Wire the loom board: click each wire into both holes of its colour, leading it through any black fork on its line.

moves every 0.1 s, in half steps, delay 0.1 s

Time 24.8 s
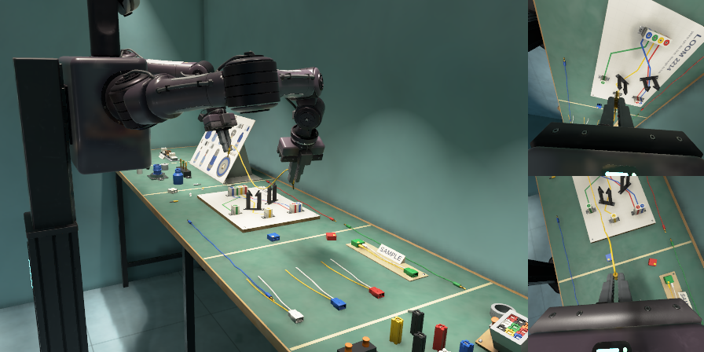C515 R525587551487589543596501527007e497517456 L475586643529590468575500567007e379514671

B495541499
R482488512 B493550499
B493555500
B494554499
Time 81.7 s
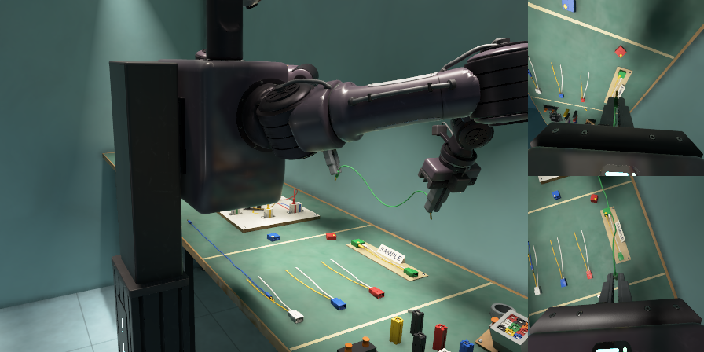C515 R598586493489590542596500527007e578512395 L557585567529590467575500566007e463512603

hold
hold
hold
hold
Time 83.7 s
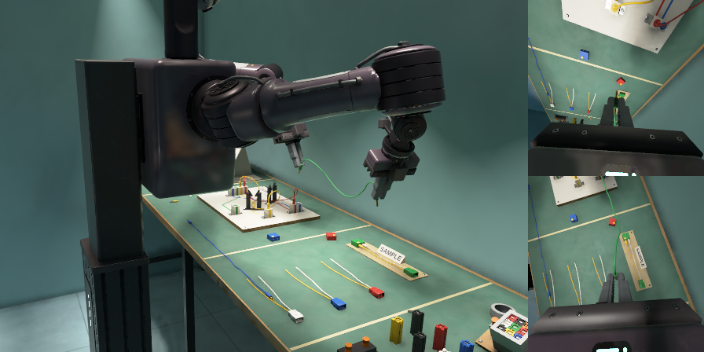C515 R568586520488590542596500528007e548512421 L527585594529590467575500566007e432513629

B477564501
B477565501
B477565500
B478564500
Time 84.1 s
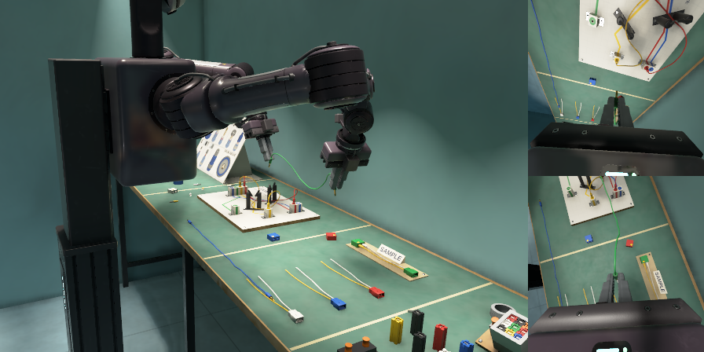C515 R545586540488590542596500528007e525512442 L504586614529590467575500566007e409513650

B478562500
B479559501
B480556501
L498498496 B482551500
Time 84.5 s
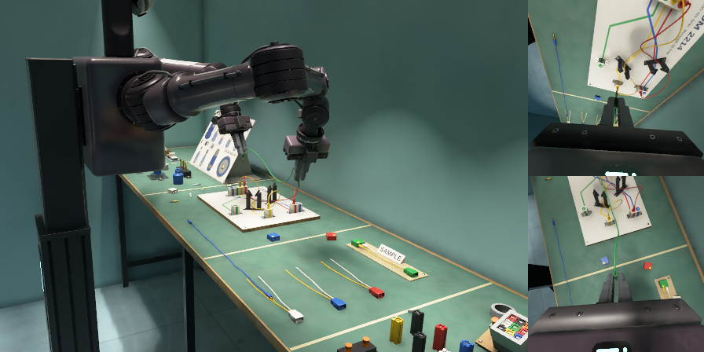C515 R524586560488590542596500528007e504512461 L482586633529590467575500567007e388513668

B484546500
R501500496 B486540500
B488534500
B491526500
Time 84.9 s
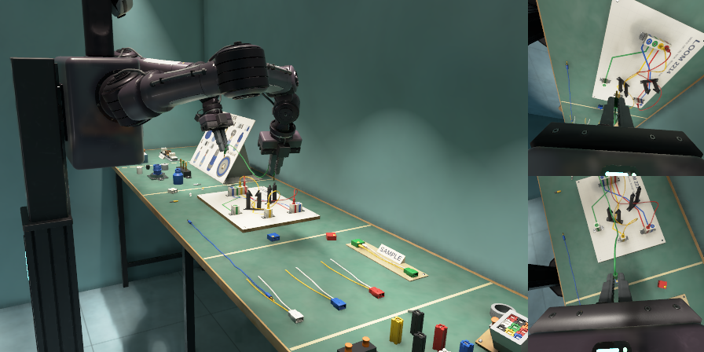C515 R509586573488590542596500528007e489512473 L468586646530590467575500567007e374513681

B494519500
B496511500
B498506500
B500511500
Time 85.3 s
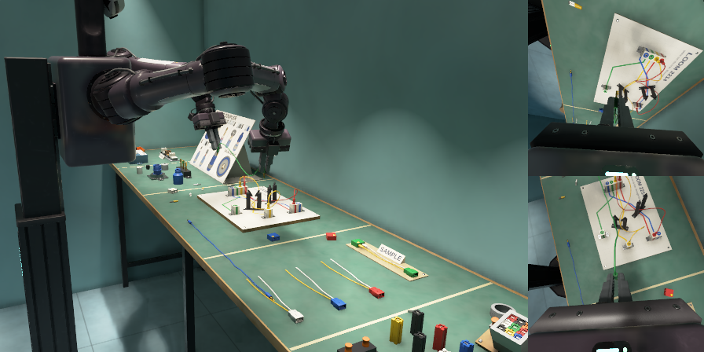C515 R505586577488590542596500528007e485512478 L463586650529590467575500567007e369513685

B500524500
B499538500
B498548500
B498550500
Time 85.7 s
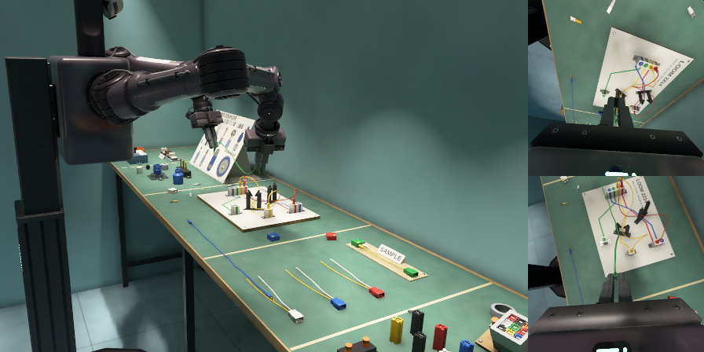C515 R498586589487590542596500528007e478512491 L456586663529590467575500567007e361513698

B499545500
B500535500
L507498487502500501500 B500521499
hold
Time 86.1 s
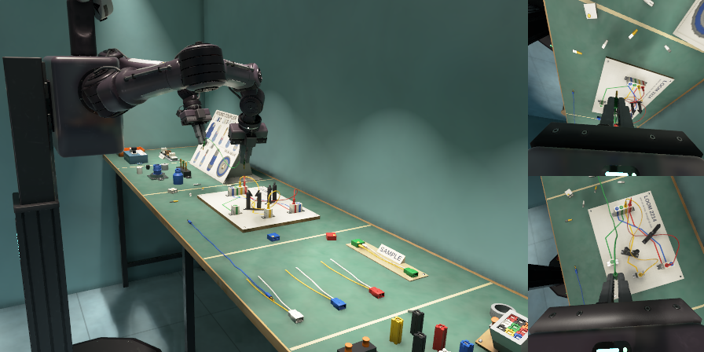C515 R489586604488590541596500528007e469512504 L447586678530589466575500567007e354513712

L503496490
hold
hold
hold
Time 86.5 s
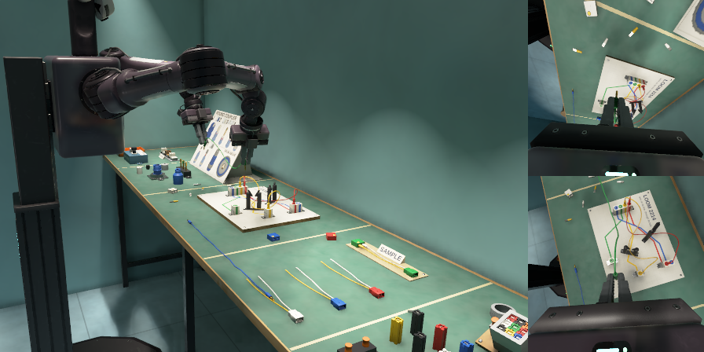C515 R490586601488590542596500528007e469512503 L449585675529590467575500567007e354513712

hold
hold
hold
hold
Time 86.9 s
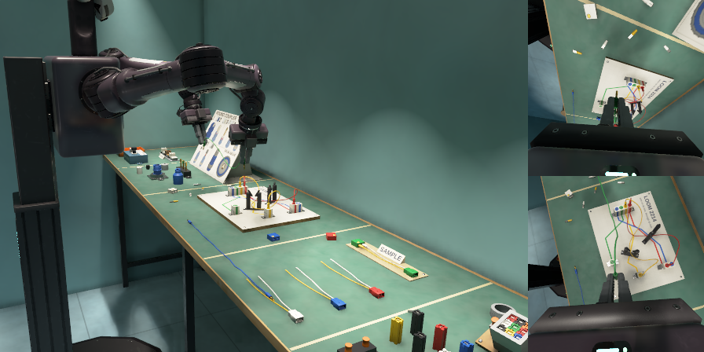C515 R489586603488590542596500528007e469512504 L448586677529590467575500567007e354513712

hold
hold
hold
hold
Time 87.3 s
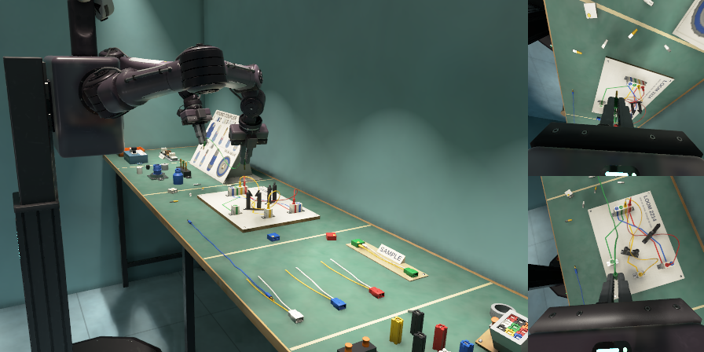C515 R489586602488590542596500528007e469512504 L448586676529590467575500567007e354513712

hold
R485508494500504500500 L494508498500504500500
R472520487500506500500 L491520496500506500500
R457538481500510500500 L486538495500510500500
